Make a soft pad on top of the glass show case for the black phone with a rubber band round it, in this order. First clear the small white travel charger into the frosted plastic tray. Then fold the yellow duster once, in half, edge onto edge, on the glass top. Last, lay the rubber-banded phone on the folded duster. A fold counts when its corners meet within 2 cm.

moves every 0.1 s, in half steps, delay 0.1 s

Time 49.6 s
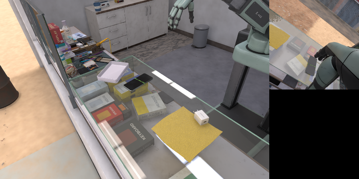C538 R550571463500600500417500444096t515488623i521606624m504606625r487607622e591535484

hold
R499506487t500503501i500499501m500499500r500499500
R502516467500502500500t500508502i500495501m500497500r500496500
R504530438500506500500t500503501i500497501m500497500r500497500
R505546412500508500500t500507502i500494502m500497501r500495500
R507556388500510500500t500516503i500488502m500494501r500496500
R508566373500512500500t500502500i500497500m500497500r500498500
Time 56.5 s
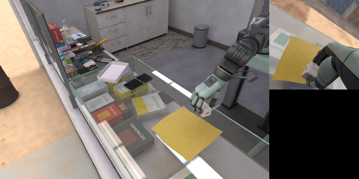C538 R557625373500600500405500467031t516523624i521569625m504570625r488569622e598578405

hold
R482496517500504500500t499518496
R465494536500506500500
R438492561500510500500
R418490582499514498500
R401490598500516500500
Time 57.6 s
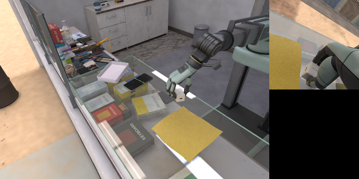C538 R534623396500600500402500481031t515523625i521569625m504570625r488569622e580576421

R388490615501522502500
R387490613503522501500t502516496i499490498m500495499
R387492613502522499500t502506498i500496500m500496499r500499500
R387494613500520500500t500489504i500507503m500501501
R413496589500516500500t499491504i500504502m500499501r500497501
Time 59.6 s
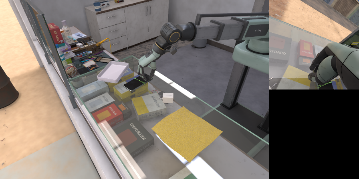C538 R505620427500600500401500485009t515535624i521559625m504559625r488559622e554574444

R531500473498446501500t500499500i500501500m500501500r500501500
R531500473497446499500t500496500i500504500m500504500r500504500
R531502473497446499500t500499500i500501500m500501500r500501500
R533502472499446498500t500497500i500503500m500503500r500503500
R533502472500446500500t500494500i500506500m500506500r500506500
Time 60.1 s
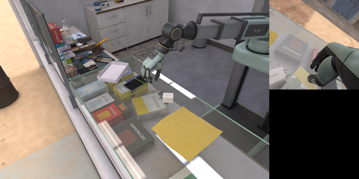C538 R511621421500600500414500448016t515531624i521562626m504563625r488563622e556574448

R533504472500446500500t500491500i500509500m500509500r500509500
R533504472500446500500t500489500i500511500m500511500r500511500
R531506473500444500500t500489500i500511500m500511500r500511500
R531506473500444500500t500489500i500511500m500511500r500511500
R531506473497444499500t500491500i500508500m500508500r500508500
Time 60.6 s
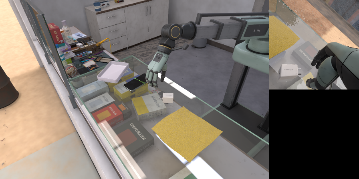C538 R517622416500600501438500422045t515517624i521577626m504577625r488577622e554575448

R534508474497446499500
R532508475499448498500
R530508476500450500500
R525506479500456500500
R520506482500466500500
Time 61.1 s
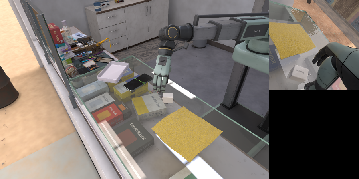C538 R523623412500600500465500406058t515510624i521583626m504583625r488584622e552576447

R514504488499478498500
R508502493499488498500
hold
R500498500500498500500
hold
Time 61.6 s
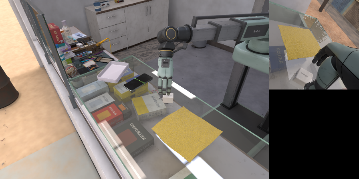C538 R526624409500600500480500402058t515510624i521583626m504583625r488584622e550577446

hold
R504516500t500503500i500498500m500498500r500498500
R509536500t500506500r500495500
R512556498t500502500i500499500m500499500r500499500
R511568499t500503500i500497500m500496500r500497500
R508566498t500503500m500499500r500497500
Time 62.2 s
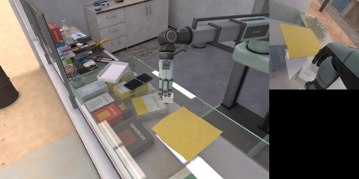C538 R527628409500600500481500402052t515514625i521581626m504581625r488580622e551580446

R504558500t501511498i500494499m500497499r500497500
R502540499t500501500i500498500m500498500
Rt500505500i500496500m500497500
Rt499495500i500501500m500499500
Rt500499500i500499500m500499500r500498500
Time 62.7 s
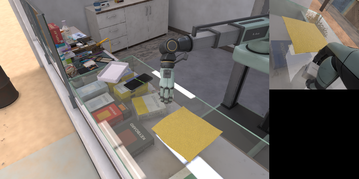C538 R528638409500600500481500402042t515520624i521576625m504577625r488578622e553589446

Rt500502500i500496500m500496500r500495500
Rm500495500r500495500
Rt500504500i500495500m500495500r500495500
Rt500503500i500495500m500495500r500495500
Rt500503500i500495500m500495500r500495500
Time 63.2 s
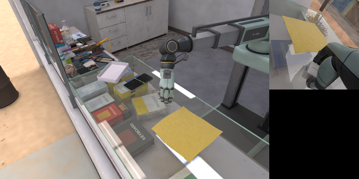C538 R528638409500600500481500402035t515522624i521571625m504572625r488572622e553589446

Rt500499500i500501500m500495500r500494500
Rt500508498i500496499m500499499r500499499
Rt501519496i500491498m500498499r500498499
Rt501526493i500487497m500496498r500497499
Rm500494498r500497499
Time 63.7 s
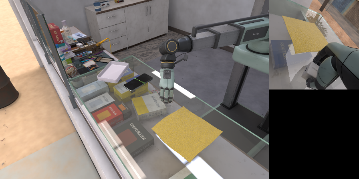C538 R528638409500600500481500402032t516523624i521569625m504570625r487569622e553589446

Rt501524493i499485496m500492498
hold
R498500501
Rt500524493m501493498
hold
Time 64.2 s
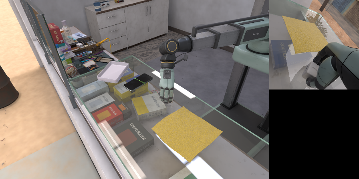C538 R528638409500600500481500402030t516524624i521569625m504569625r487569621e553589446

R500498500
R500486500
R500470500
R500450500
R500438500
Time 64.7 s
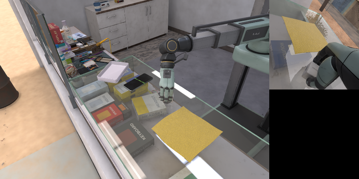C538 R528637409500600500480500402031t516523624i521569625m504569625r487569621e553588446

R500438500
R500446500
R498466501
R498480501
hold
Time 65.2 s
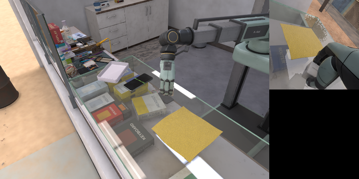C538 R528627409500600500480500402031t516524624i521569625m504569625r487569621e553579446

hold
hold
hold
R485496513500506500500
R467494530500514500500
R439490555500528500500
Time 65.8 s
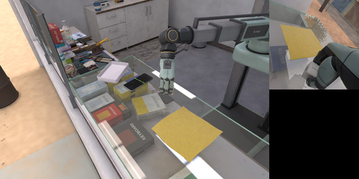C538 R527626409500600500480500402031t516524624i521569625m504569625r487569621e552578446

R420488573500538500500
R405486589500544500500
R399486594500548500500
R399486597500550500500t499524493r501498500
R398486595501552502500
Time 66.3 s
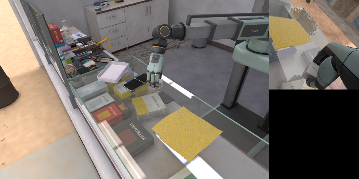C538 R514624422500600500459500409031t516524624i521569625m504569625r487569621e545577456

R401488593501552502500
R400490591501550502500
R398490595500546500500
R394492597500542500500
R390492602501542502500
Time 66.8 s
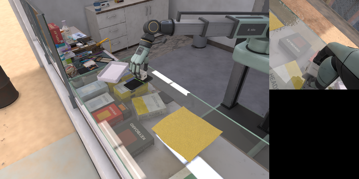C538 R495622440500600500432500427031t515524624i521569625m504569625r488570622e535575467

R390494602501542502500
R389498605501544502500
R389500605500546500500
R389502605500548500500
R390508602503548501500
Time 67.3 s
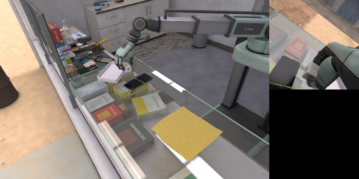C538 R472621461500600499413500452031t515524624i521569625m504569625r488570622e517574481

R400526591503544501500
R416546578503538501500
R441566554501526502500
R465574531501516502500
R486570515t502524493m500493497r500496499
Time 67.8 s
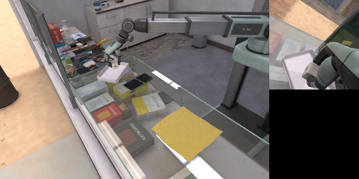C538 R455628477500600500403500475031t515524624i521569625m504569625r488570622e506581488

R496558505
R498538501
R500520500500500500500
hold
hold
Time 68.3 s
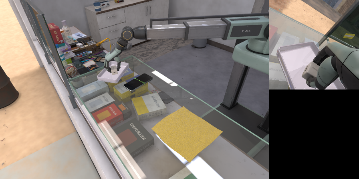C538 R454637478500600500403500477031t515523624i521569625m504569625r487569622e505588488

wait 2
Rt500512497i500493498m500496499r500498500
Rt500499500i500499500m500499500r500499500
Ri500501500m500501500r500501500
hold
Rt500501500i500501500m500501500r500502500
Rt500499500i500501500m500502500r500502500
Rt500496500i500505500m500505500r500505500
Rt500494500i500507500m500506500r500507500
Rt500496500i500505500
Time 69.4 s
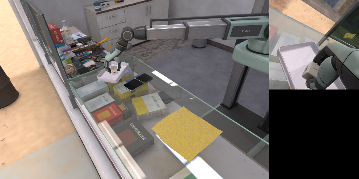C538 R454638478500600500403500477042t515518624i521575626m504575625r487575622e505588488

hold
Rm500501500
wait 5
R500486500
R500466500
R502436496
R505406493
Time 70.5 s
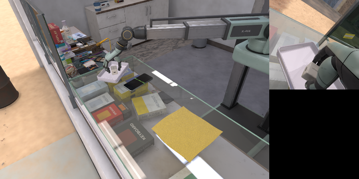C538 R454636478500600500403500477046t515516624i521577626m504577625r487578622e505587488

R518400471499506498500t500501500i500499500m500499500r500499500
R540412440499516498500
R560442411498524497500t500502500
R574468388500530496500t500507499i500496499m500498499
R581488380500532496500t500501500i500499500m500499500r500499500
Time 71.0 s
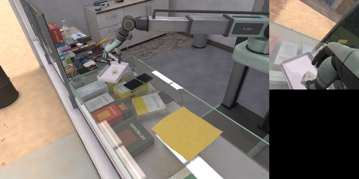C538 R459621471501600499402501483045t515517624i521576626m504576625r487577622e510573482

R583496375500532496500t500506500i500496500m500498500
R584502374498532497500t500499501i500500501m500500501r500498500
R584502374498534497500m500499500
R584502374498534497500t500499500i501500500r500498500
R585502375500534496500t500499500m500499500
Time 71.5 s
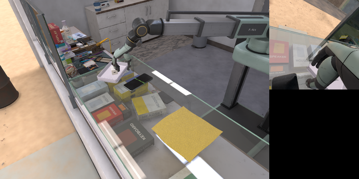C538 R474619448503600498400503504039t515520625i521574626m504575625r487575622e524572457

R584502374500532496500t500501499m500498500
R585502375500532496500m500499500r500499500
R584502374498532497500t500501500i499499500r500499500
R584504374497534495500t500505500i499496500m500499500
R584504374497534495500t499500500i500499500r500498500
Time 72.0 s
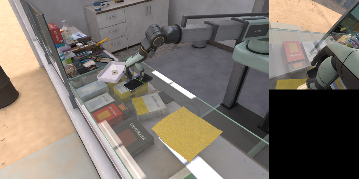C538 R490620424505600497403506525037t515521624i521573626m504573625r487574622e538572433

R585504375497534495500t500502500i500498500r500499500
R585502375500532496500t500499500i500501500m500498500r500498500
R585502375500532496500r500499500
R583502375500532496500i500499500m500501500r500499500
R583502375498532497500t500505499i500496499m500499500
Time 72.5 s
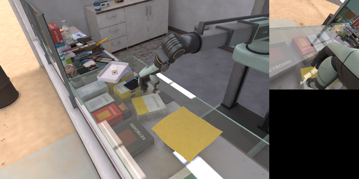C538 R506621401507600494411508545033t515523624i521571626m504571625r487571622e549572408

R583502375497532495500t500500501i500498500r500499500
R585502375497532495500t500502500i500498500m500499500
R585502375499534494500t500508498i500495499m500497499r500498500
R585502375500534496500t500501500i500499500m500500501
R585506375500534496500t500505499i500498499m500499500r500498500
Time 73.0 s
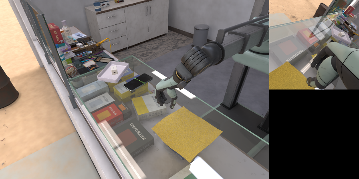C538 R522621377508599492423511563027t515526624i521567625m504570625r487570622e560572384

R584514376497534495500t500497501i500502500
R582526382501528497500i500502501m500498500
R576542392506520503500i500502501
R568550408510510506500
R552550429511504507500
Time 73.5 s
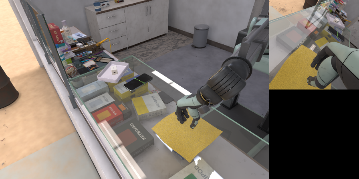C538 R539626352507599491438511578027t515526624i521568626m504568625r487568622e572576355

R535538452508502507500
hold
R509512488
hold
R500500500
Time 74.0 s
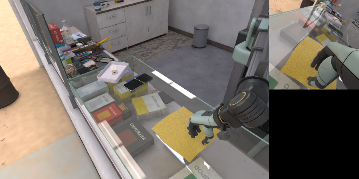C538 R545632344503600496439505579026t515526624i521568625m504568625r487568622e577582348

hold
hold
R497512499504500502500
R498526497506498503500
R499538494508498507500
R499542494508498507500
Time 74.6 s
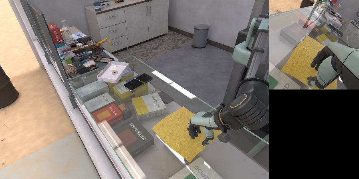C538 R545633344502600497439504579026t515526624i521568625m504568625r487568622e577583347

R498538497
R499530498
R500520500
R500512500
hold
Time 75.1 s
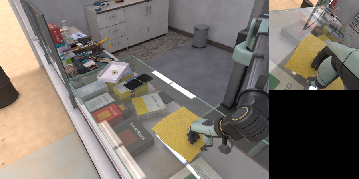C538 R544640343499600501438499579026t515526624i521568625m504568625r487568622e578591344

hold
Rt500503500i500496500m500497500r500496500
Rt500504500i500495500m500495500r500495500
Ri500495500m500495500r500494500
R498504501t500504500i500495500m500495500r500494500
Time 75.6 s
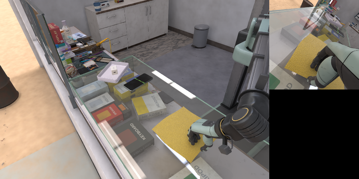C538 R545640343499600501438499579020t515529624i521563625m504563625r487563622e579591344

Rt500504500i500495500m500495500r500494500
Rt500504500i500495500m500495500r500494500
Rt500504500i500495500m500495500r500494500
Rt500505500i500495500m500495500r500494500
Rt500505500i500494500m500495500r500494500
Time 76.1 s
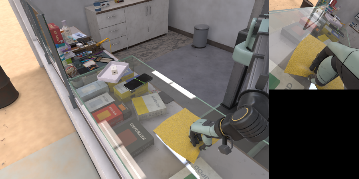C538 R544640343499600501438499579009t515533624i521557626m504556625r487555622e578591344

Rt500505500i500494500m500495500r500494500
Rt500505500i500494499m500495500r500495499
Rt500506500i500494499m500495500
Rt500504500i500496499m500497500
Rt501511496i499492497m500497498
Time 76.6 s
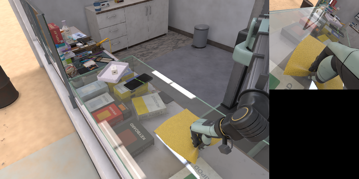C538 R544640343499600501438499579000t515536626i521552626m504551626r487547621e578591344

Rt501520493i499487495m500494497
Rt502526490i498484493m501492496
hold
Ri496486494
hold
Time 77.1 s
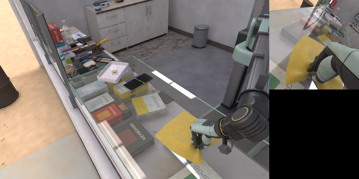C538 R545640343499600501438499579000t513538625i525548625m505550626r487547621e578591344

Rt504523491i495489495
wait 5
R498504501
R498502501496500498500
R496498505492500493500
R494494506483500487500
R492490509477500481500
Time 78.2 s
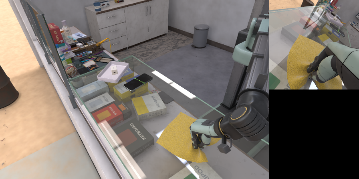C538 R544640343502600498438503579000t513538625i526547625m505550626r487547621e577589346

R491486512472500479500
R489482513471500477500
R491482512468500477500
R491482512470500476500
R493484511471500477500
